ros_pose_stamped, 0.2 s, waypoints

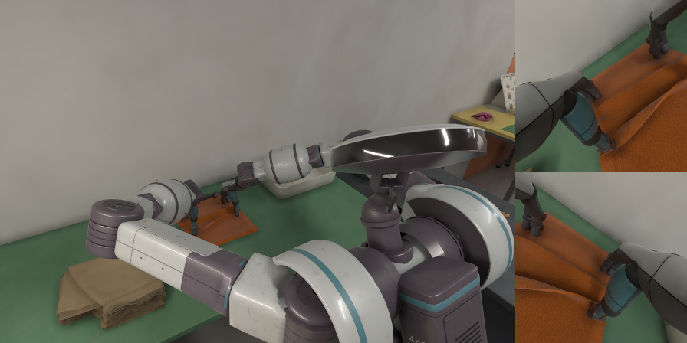R 900 -47 24, -3 0 -100, 100 1 -3, 90, tips 21 3 153, 30 113 155, 6 113 154. L 881 159 24, -3 0 -100, -100 0 3, 100, tips 21 3 153, 30 -117 154, 6 -117 154. Base. Camera -187 492 962, 72 -45 -53, -51 -86 3
right_pose: {position: {x: 0.9000, y: -0.0474, z: 0.0240}, orientation: {x: -0.704, y: -0.710, z: 0.010, w: 0.011}}
right_gripper: {position: 0.0896}
right_thumb: {thumb_x: 0.0211, thumb_y: 0.0030, thumb_z: 0.1531}
right_index: {index_x: 0.0298, index_y: 0.1126, index_z: 0.1546}
right_middle: {middle_x: 0.0057, middle_y: 0.1133, middle_z: 0.1542}
left_pose: {position: {x: 0.8811, y: 0.1587, z: 0.0243}, orientation: {x: 0.708, y: -0.706, z: -0.013, w: 0.011}}
left_gripper: {position: 0.0997}
left_thumb: {thumb_x: 0.0213, thumb_y: 0.0029, thumb_z: 0.1527}
left_index: {index_x: 0.0296, index_y: -0.1170, index_z: 0.1541}
left_middle: {middle_x: 0.0057, middle_y: -0.1174, middle_z: 0.1542}
base: {forward: 0.0000, left: 0.0000, turn_left: 0.000}

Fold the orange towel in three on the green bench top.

right_pose: {position: {x: 0.8949, y: -0.0480, z: 0.0210}, orientation: {x: -0.704, y: -0.710, z: 0.012, w: 0.013}}
right_gripper: {position: 0.0972}
right_thumb: {thumb_x: 0.0220, thumb_y: -0.0018, thumb_z: 0.1531}
right_index: {index_x: 0.0298, index_y: 0.1154, index_z: 0.1546}
right_middle: {middle_x: 0.0058, middle_y: 0.1163, middle_z: 0.1542}
left_pose: {position: {x: 0.8758, y: 0.1594, z: 0.0213}, orientation: {x: 0.709, y: -0.705, z: -0.014, w: 0.012}}
left_gripper: {position: 0.1070}
left_thumb: {thumb_x: 0.0223, thumb_y: 0.0079, thumb_z: 0.1527}
left_index: {index_x: 0.0295, index_y: -0.1188, index_z: 0.1542}
left_middle: {middle_x: 0.0057, middle_y: -0.1224, middle_z: 0.1542}
base: {forward: 0.0000, left: -0.0001, turn_left: 0.000}
